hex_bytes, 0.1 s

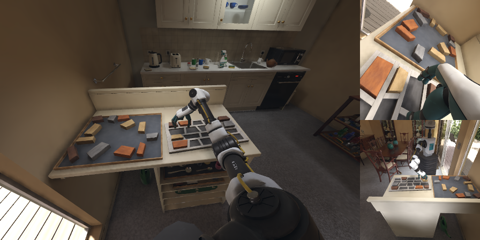R 24 497 585, 0 100 0, -100 0 -5, 69, tips 15 6 125, 23 91 126, 6 90 125, -10 40 66, -21 39 60. Base. Head -38 36. Camera 1463, 1 61 79, 100 -2 0

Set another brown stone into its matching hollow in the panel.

8008008008008008005397FB77B80780082D8018008308067F380080C7FF7F380C800800800800800
